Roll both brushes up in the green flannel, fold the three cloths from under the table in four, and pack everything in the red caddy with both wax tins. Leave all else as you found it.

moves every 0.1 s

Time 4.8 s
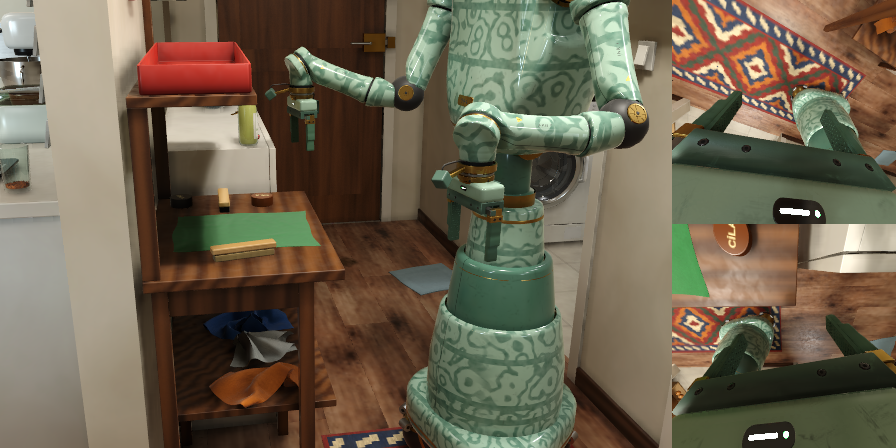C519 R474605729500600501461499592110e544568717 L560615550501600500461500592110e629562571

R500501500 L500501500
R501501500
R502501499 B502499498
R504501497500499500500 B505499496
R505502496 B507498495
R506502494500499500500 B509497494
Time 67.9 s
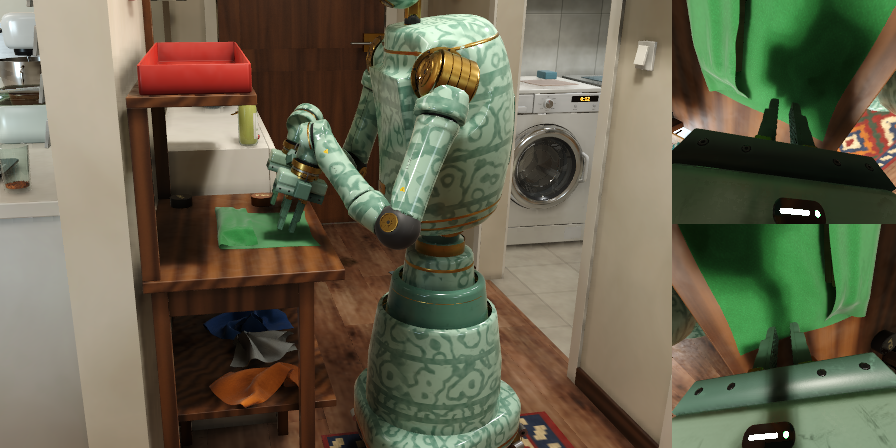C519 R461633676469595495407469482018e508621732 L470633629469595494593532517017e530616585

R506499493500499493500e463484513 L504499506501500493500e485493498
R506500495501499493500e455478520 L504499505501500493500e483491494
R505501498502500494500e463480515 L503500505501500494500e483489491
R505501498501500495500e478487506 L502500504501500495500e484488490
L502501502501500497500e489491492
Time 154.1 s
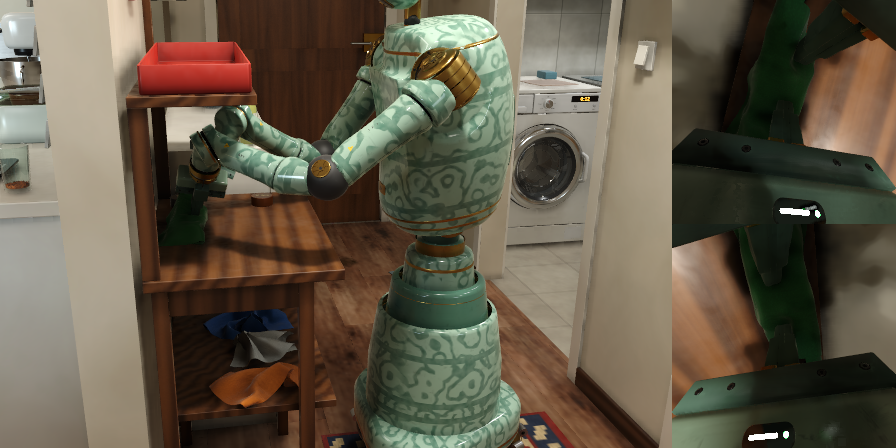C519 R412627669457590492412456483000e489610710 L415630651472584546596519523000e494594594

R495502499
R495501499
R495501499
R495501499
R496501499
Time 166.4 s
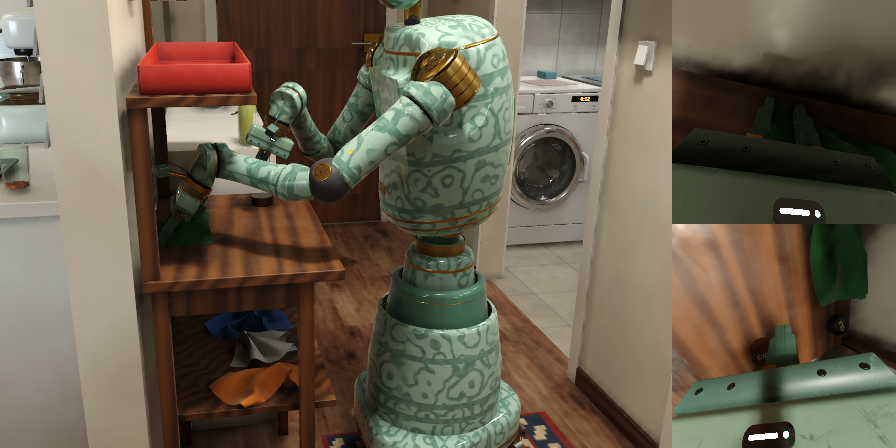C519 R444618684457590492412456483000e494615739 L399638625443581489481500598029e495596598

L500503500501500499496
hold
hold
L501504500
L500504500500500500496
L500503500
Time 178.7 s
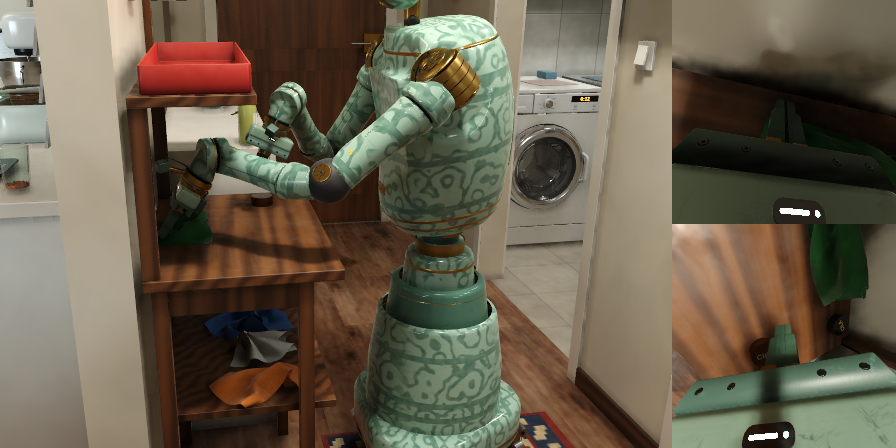C519 R444618684457590492412456483000e493615739 L400635625444582489481500598002e495596598

L505488500
L506488500
L507488501
L508488501500500499500
L509488501
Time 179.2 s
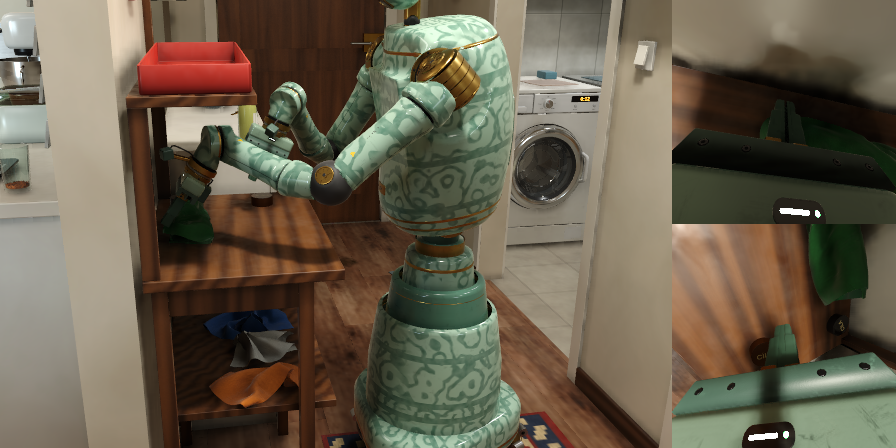C519 R444618684457590492412456483000e493615739 L403628625444582489481500598002e496597596

L511488502
L514488502
L516489502
L517490502
L517491503e506505496
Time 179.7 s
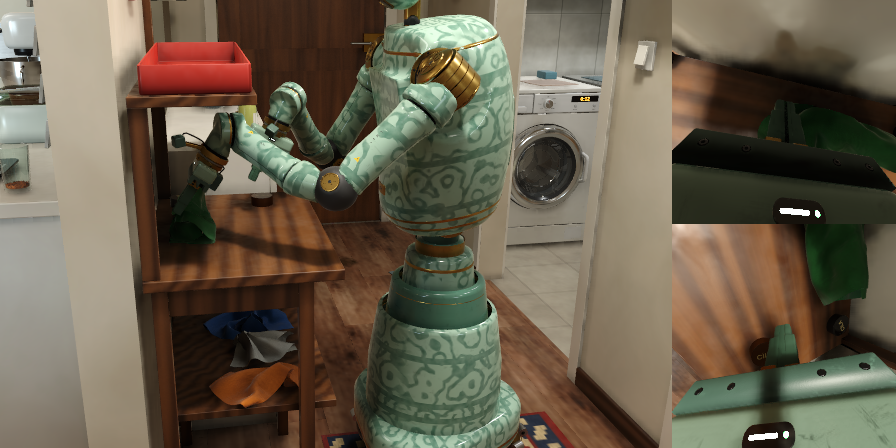C519 R444618684457590492412456483000e493615739 L410621626444582489481500598002e499600595

L518493503
L518496503
L518498503501500499500
L518499503501500498500
L518499504
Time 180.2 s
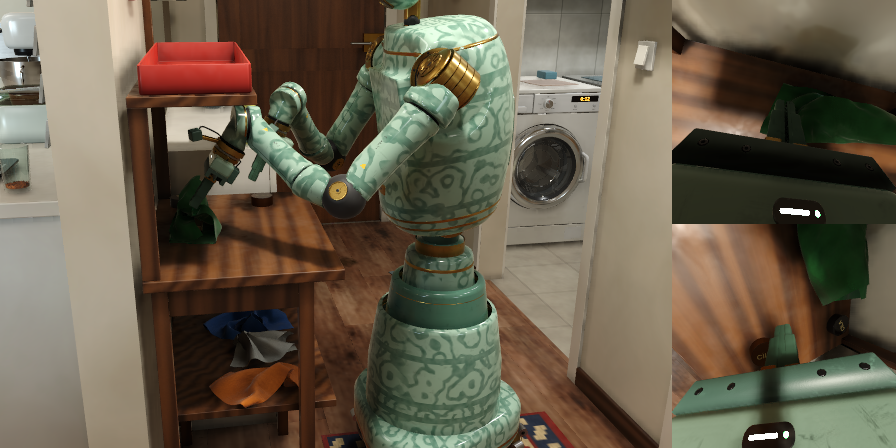C519 R444618684457590492412456483000e493615739 L420619627445583490482499598002e503604595

L518500504500500498500
L518500504500500498500
L518501504500500498500
L518501504500499498500
L517501503500500498500
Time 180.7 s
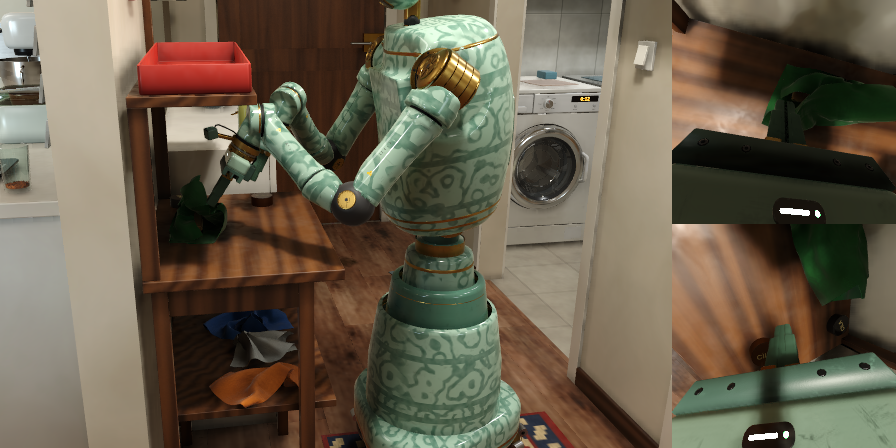C519 R444618684457590492412456483000e493615739 L429618629448585490481500598002e508608597

L516501503500500498500
L514502502500500498500e506505503
L513504502e506504502
L512504502500500498500e506505503
L512505502
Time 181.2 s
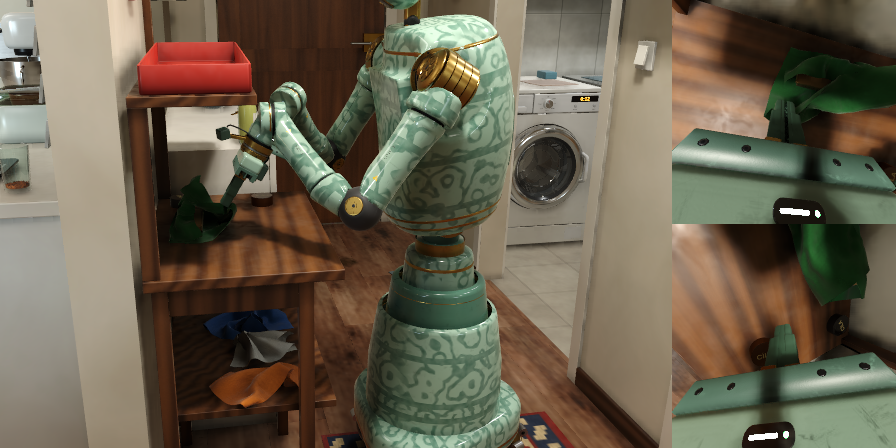C519 R444618684457590492412456483000e494615739 L436619631450586490482500598002e512612599

L511504503501500499500
L509504502
L505503501500500499500
L502502500
hold
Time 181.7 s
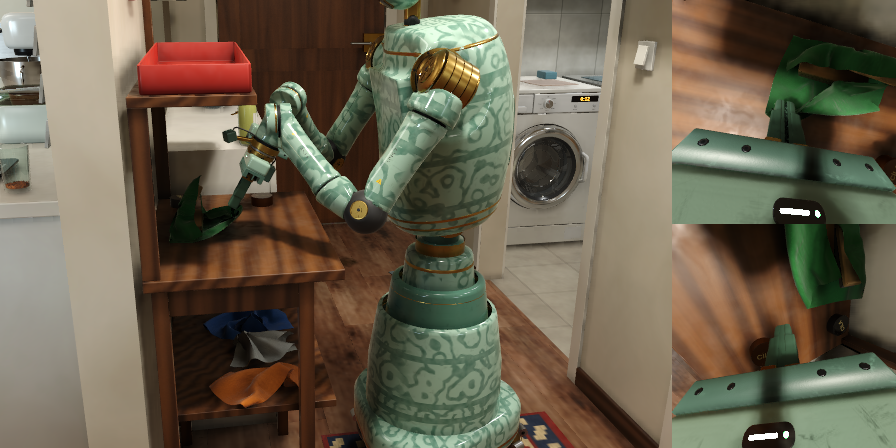C519 R444618684457590492412456483000e493615739 L440620631452587491482500598002e514613600

hold
hold
R489503494
R477505487
R472505483500500501500 L500501500
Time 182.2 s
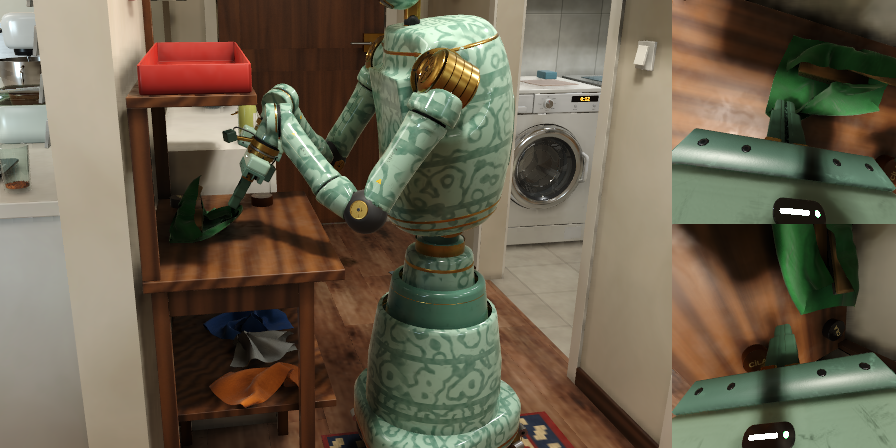C519 R438619681457590492412456483000e494615734 L440620631452587491482500598002e514613600

R472505484499500502500
R472505484e498498473
R472505484499500502500
R472504483
R475504484
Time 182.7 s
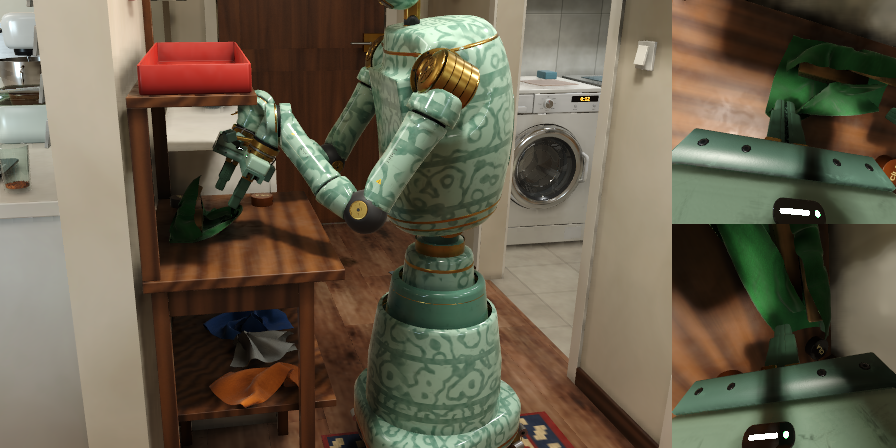C519 R425621674455589491413454484000e493614719 L440620631452587491482500598002e514613600

R484503490
hold
R499500499
R500500500500500501500
hold
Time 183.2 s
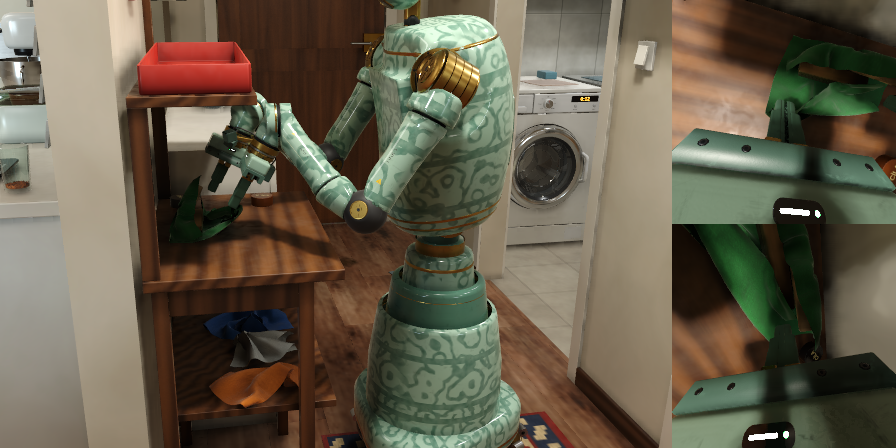C519 R420622671454589491413454484000e492613715 L440620631452587491482500598002e514613600

hold
R499501500
R498501499
R497501499
R497501499
R497501500
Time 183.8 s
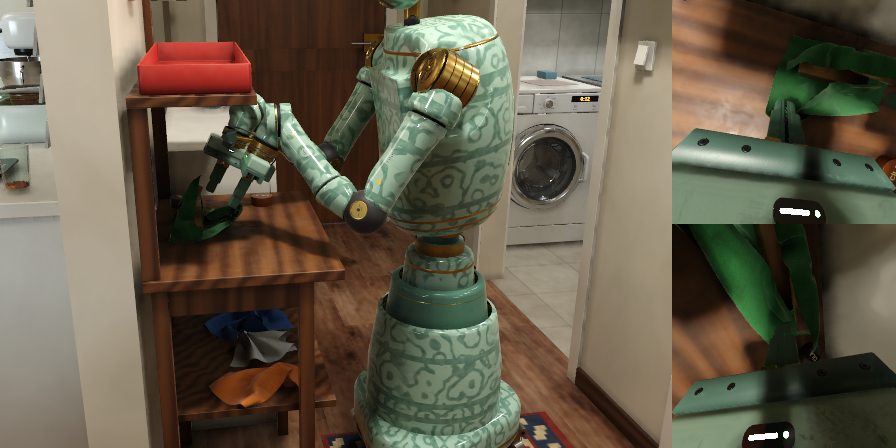C519 R419622671454589491413453483000e492613714 L440620631452587491482500598002e514613600

R496501499
R495501499
R495501499
R496502499
R496502499500500501500
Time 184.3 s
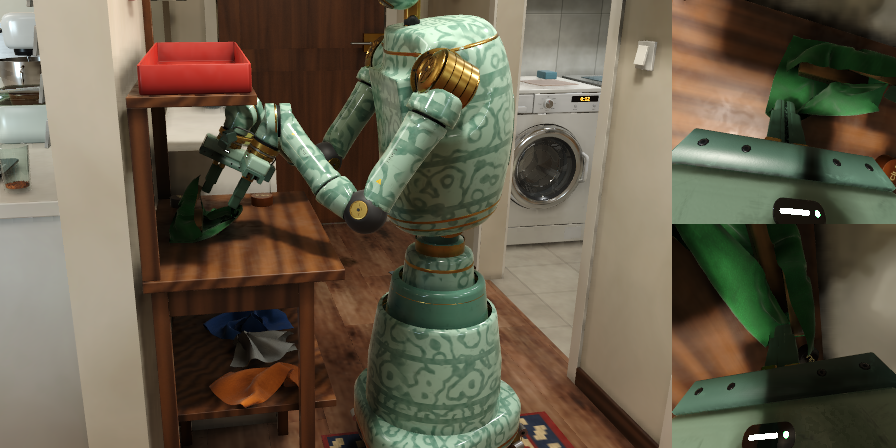C519 R417622671454589491413454484000e491612713 L440620631452587491482500598002e514613600

R495501499e496497501
R494501499
R494502499
R495501499
R495501499
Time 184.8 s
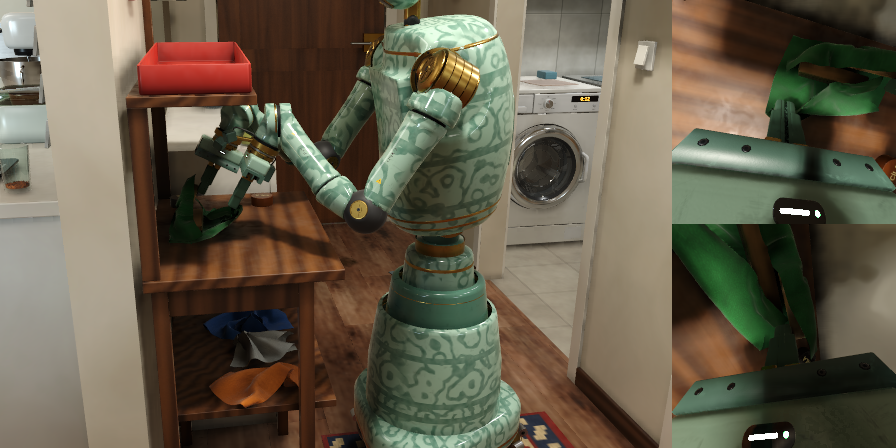C519 R414623670454588491413453483000e490611712 L440620631452587491482500598002e514613600

R495501499
R495501499
R495501499
R496502499
R496501499
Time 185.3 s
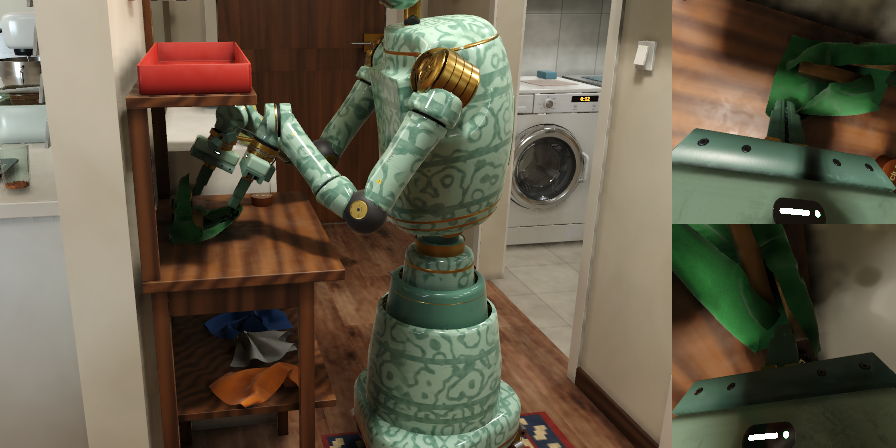C519 R411623670454588491413453484000e489610711 L440620631452587491482500598002e514613600

R496501499
R497501499
R497501499
R498501500
R499501500
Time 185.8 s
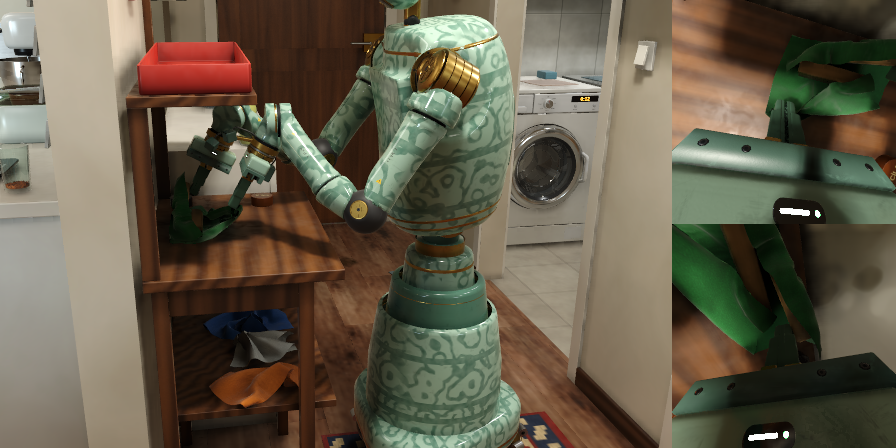C519 R409623669454588491413453484000e488609710 L440620631452587491482500598002e514613600

hold
hold
hold
hold
hold
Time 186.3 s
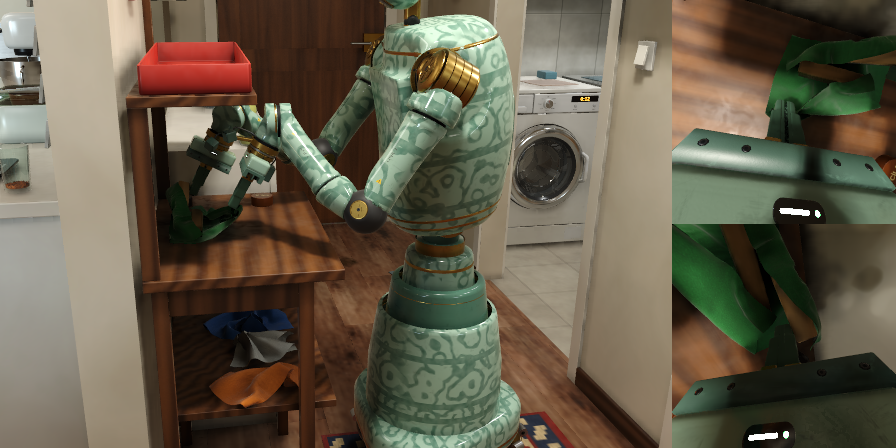C519 R409623669454588491413453484000e488609710 L440620631452587491482500598002e514613600

hold
hold
hold
hold
hold
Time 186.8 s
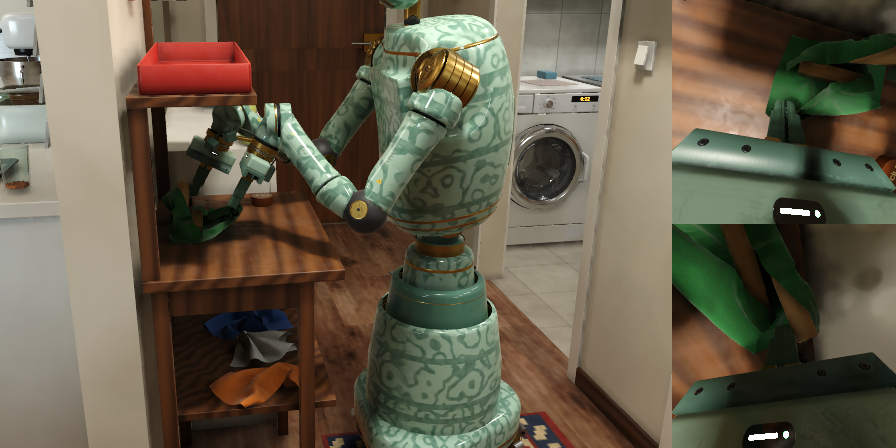C519 R409623669454588491413453484000e488609710 L440620631452587491482500598002e514613600

hold
R504500501500500502510
R509500502500500504515
R511499502499500504500
R509498502499500504515
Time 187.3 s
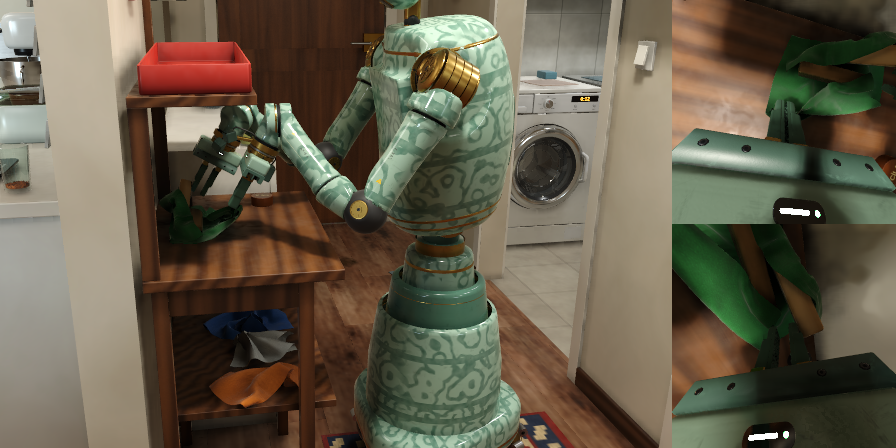C519 R412622670450586490416449484028e491611711 L440620631452587491482500598002e514613600

R505496501499500505500
R503494500499500506516
R500493499499500505500
R497493499499500504500e497499502
R490496498
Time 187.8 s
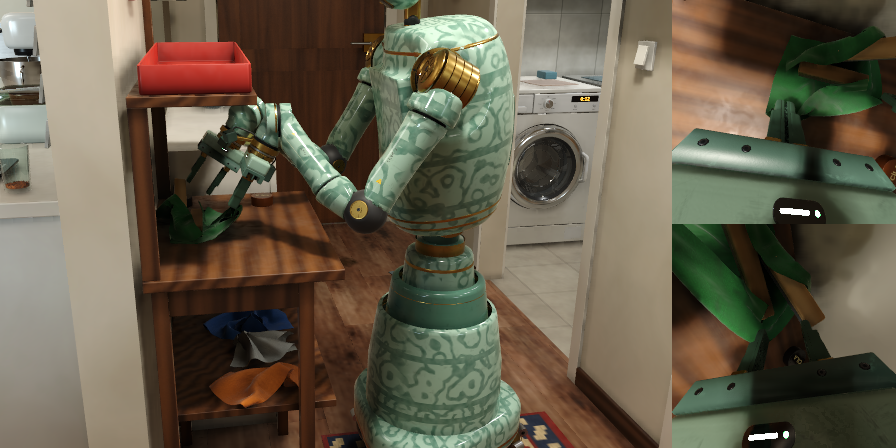C519 R413619670443581489420442485046e494613712 L440620631452587491482500598002e514613600

R485499497500500500500
R483502495501500498500
R484502495501500497500
R489502497501500496500
R495502498501500495500
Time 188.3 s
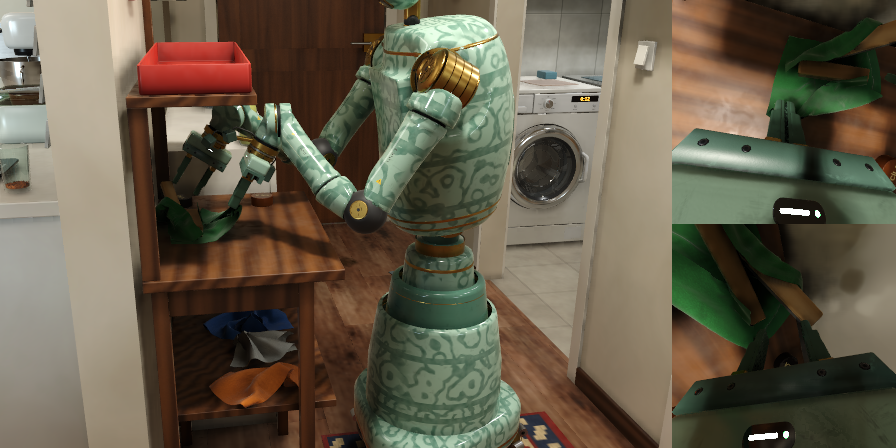C519 R405620668447584490417446484046e488608708 L440620631452587491482500598002e514613600

R498502498501500494500
R498502499501500493500
R499504499501500492500
R499504499502500492500
R499504499502500493500
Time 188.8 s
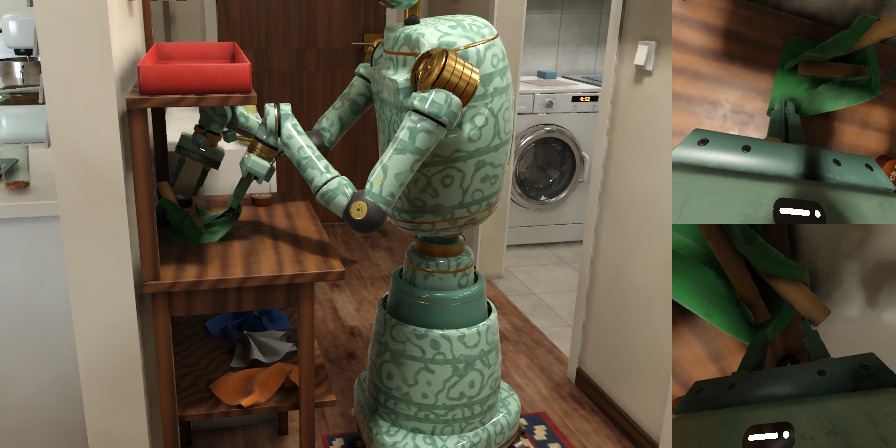C519 R404621667459591493411458483046e482603707 L440620631452587491482500598002e514613600

R500504500501499493500
R500504500501499493500
R500504500501500493500
R500504499502500493500
R500504500502500493500
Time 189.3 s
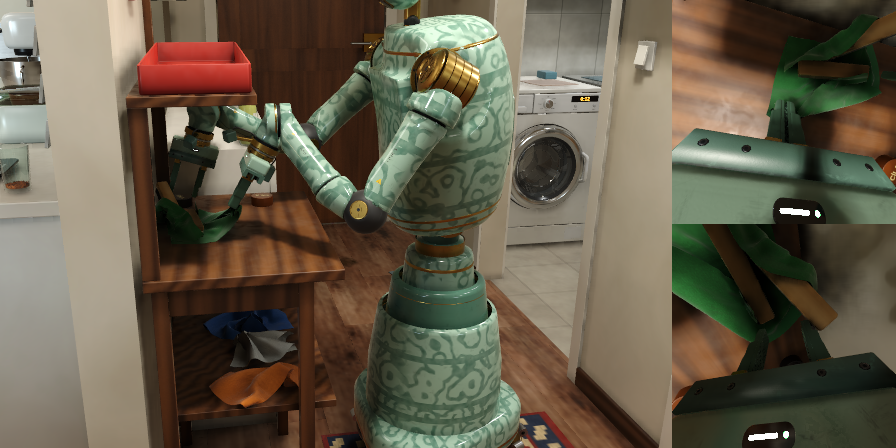C519 R403622667469595494407469482046e478598705 L440620631452587491482500598002e514613600

R500504500501500494500
R500504500501500495500
R501504500501500495500
R501503500501500495500
R500504500501500496500
